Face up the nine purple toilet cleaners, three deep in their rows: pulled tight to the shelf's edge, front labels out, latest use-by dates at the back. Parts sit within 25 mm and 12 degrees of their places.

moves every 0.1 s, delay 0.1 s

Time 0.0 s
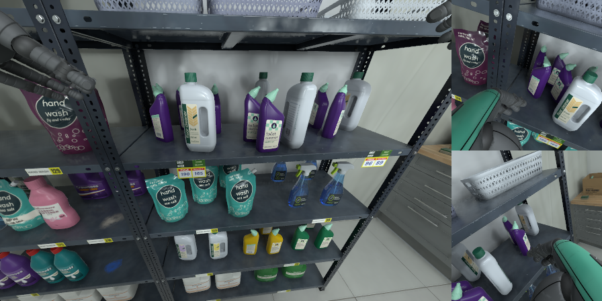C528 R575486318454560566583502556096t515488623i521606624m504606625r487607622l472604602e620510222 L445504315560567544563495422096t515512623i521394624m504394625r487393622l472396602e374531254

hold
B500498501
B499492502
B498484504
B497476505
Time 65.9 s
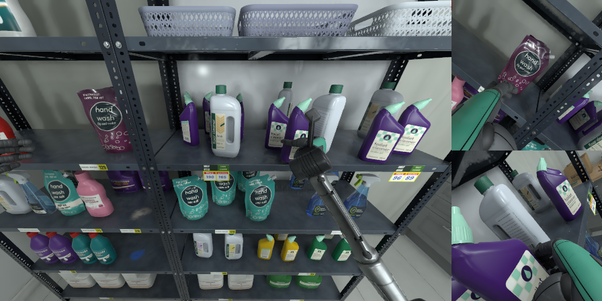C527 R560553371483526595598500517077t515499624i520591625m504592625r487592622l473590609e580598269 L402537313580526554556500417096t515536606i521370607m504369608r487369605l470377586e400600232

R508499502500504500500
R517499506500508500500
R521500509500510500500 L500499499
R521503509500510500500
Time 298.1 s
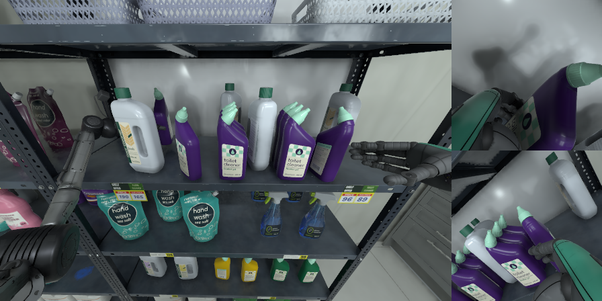C527 R568540316407526525526500596096t516482620i521610622m504611623r488612619l472609599e606593222 L434546400592526528529499404078t514500625i521408626m503406625r487407622l472408608e413573290

R455500508500486500500 L459488472501486500500
R456500507501487500500e513485518 L463494472501488500500
R457500505501488501500 L468498472500490500500
R458499504500490501500 L474500472500493500500
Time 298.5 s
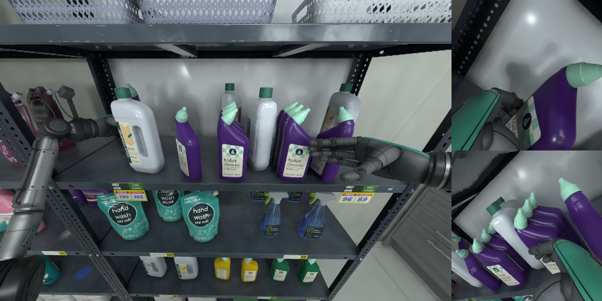C527 R548540319403525505506500600096t516482620i521610622m504611623r488612619l472609599e611587230 L417543389585526546548500412078t514500625i521408626m503406625r487407622l472408608e404581279

R460499503500491501500 L478500472
R460500503500492500500 L483500472
R459500502500493500500 L486500470
R458499501500494500500 L490499467500503500500
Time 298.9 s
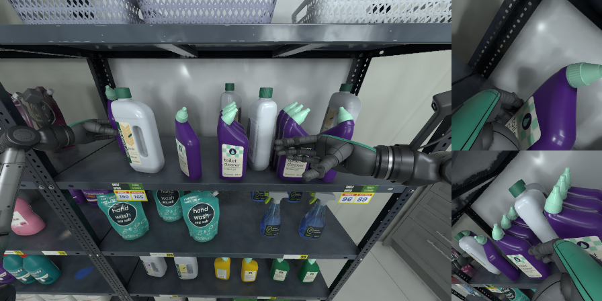C527 R530540320403525492492500600096t516482620i521610622m504611623r488612619l472609599e615581240 L408544377583526550552499415078t514500625i521408626m503406625r487407622l472408608e399586269

R455499500500494501500 L494499464500506500500
R454499499500495501500 L499498462501508500500t503472500r500506500
R457499498500496500500 L504498460501509500500
R459499497500497500500 L509497459500509500500
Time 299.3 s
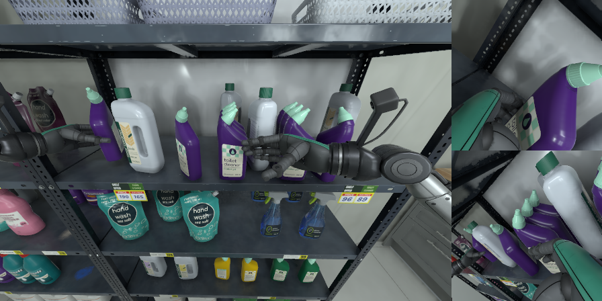C527 R511540320404524483483500598096t516482620i521610622m504611623r488612619l472609599e614577253 L406544362586526544545500411078t515500625i521408626m503406625r487407622l472408608e397590260

R461499497 L514496459500510500500
R461499496 L517495461500510500500
R460499495501501500500 L520495464500510500500
R458499494501502499500 L524495465500511500500
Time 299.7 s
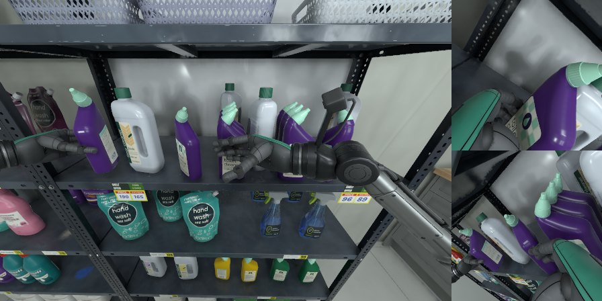C527 R494540318405524481480500598096t516482620i521610622m504611623r488612619l472609599e605579266 L412543344591526532534500406078t515500625i521408626m503406625r487407622l472408608e397594253

R454500493500503499500 L529494465500512499500
R453500492500504499500 L532492463500513499500
R454499492500504499500 L534491461500513500500
R460499492500504499500 L535490462500513500500
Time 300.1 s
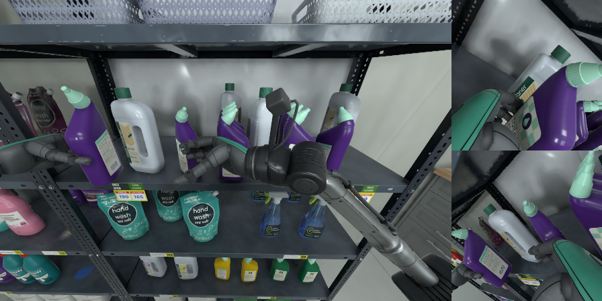C527 R474540315404525485484500599096t516482620i521610622m504611623r488612619l472609599e590582279 L424541328595525517518499402078t515500625i521408626m503406625r487407622l472408608e399597248

R468499493 L533489464501512500500
R479500496 L528490469501511499500
R491500498501501500500 L523493476500509499500
L516496484500507500500
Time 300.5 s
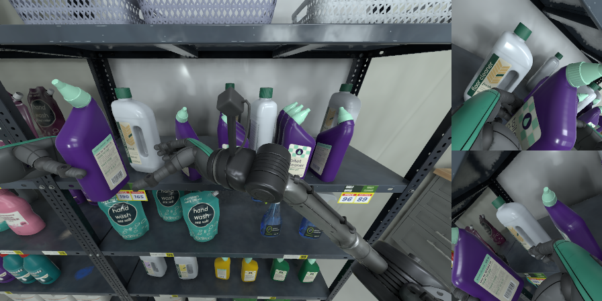C527 R462540314404526488487500599096t516482620i521610622m504611623r488612619l472609599e576584286 L437537314597525502502500400078t515500625i521408626m503406625r487407622l472408608e401599247

L508497492
hold
hold
hold
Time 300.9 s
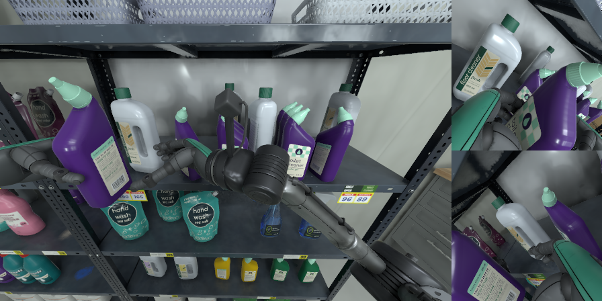C527 R462540314404526488488500599096t516482620i521610622m504611623r488612619l472609599e575584286 L440537310597526498498500400078t515500625i521408626m503406625r487407622l472408608e402599246

R512502501500499500500 L492502499500496500500
R526503503500498499500 L484506499500492500500
R540498505500497499500 L475513499500489500500
R548493506500496499500 L469517499500486500500
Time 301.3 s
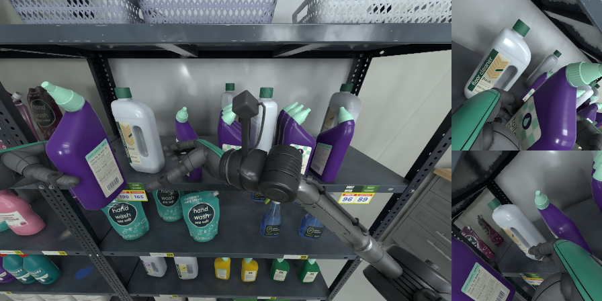C527 R469541314405527487486500599096t516482620i521610622m504611623r488612619l472609599e581584283 L436539311597525506506500400078t515500625i521408626m503406625r487407622l472408608e403601244

R550492506500496499500 L465514499500483500500
R549493506500497499500 L464507499500482500500
R546495505500497499500 L463499499500483501500
R543495504 L463493500500483501500
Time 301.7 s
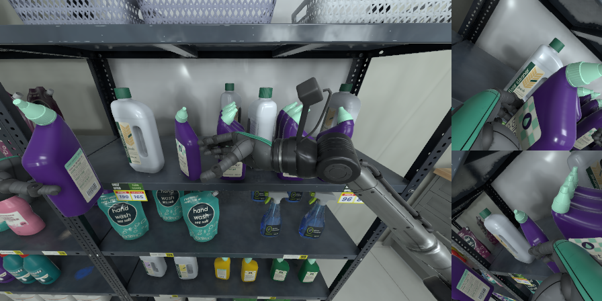C527 R490538317406528482482500598096t516482620i521610622m504611623r488612619l472609599e598579274 L420544312592525529530500405078t515500625i521408626m503406625r487407622l472408608e407605237

R542495503 L465485500500484500500t501473500
R542495501500500500500 L470481500500485500500
R543498500500502501500 L476484500500488500500
R545501500500503501500 L483489500500491500500
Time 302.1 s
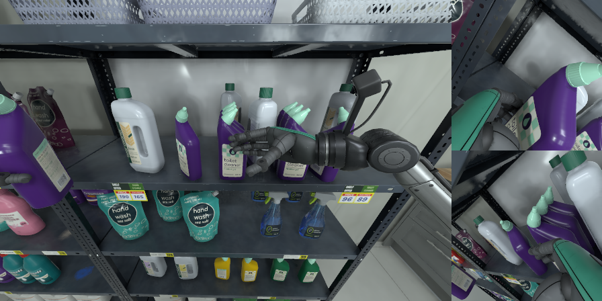C527 R508537318406529482481500598096t516482620i521610622m504611623r488612619l472609599e611575262 L406539313583526549551500414078t515500625i521408626m503406625r487407622l472408608e403602236

R548506499500504501500 L491494499
R550510498500504502500e506513457
R548513497500504502500e496523461
R545515498499504502500
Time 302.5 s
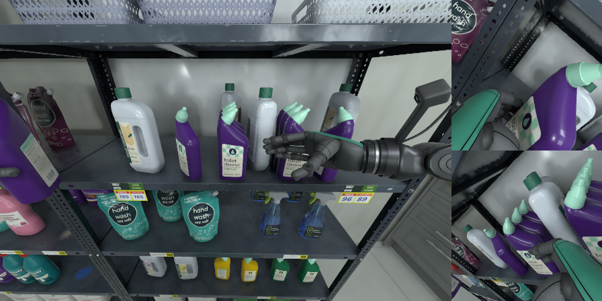C527 R528539318404527488487499599096t516482620i521610622m504611623r488612619l472609599e617576245 L402537313580526554556499417078t515500625i521408626m503406625r487407622l472408608e401601236

R543515498499505502500
R543516499499505502500
R543517498500504501500 L500499500
R543517498500504501500
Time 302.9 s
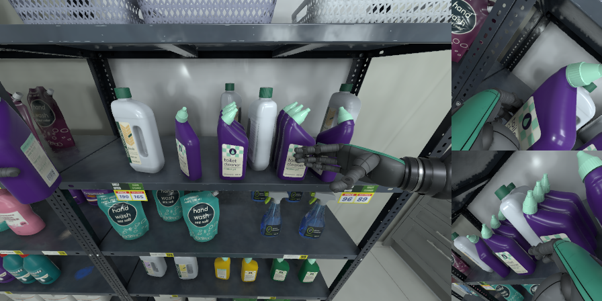C527 R547545318403524495495500600096t516482620i521610622m504611623r488612619l472609599e612586232 L402537313580526554556499417078t515500625i521408626m503406625r487407622l472408608e401601236

R544516498500505501500
R545515499499506501500
R545513500499505500500
R543511503499505500500
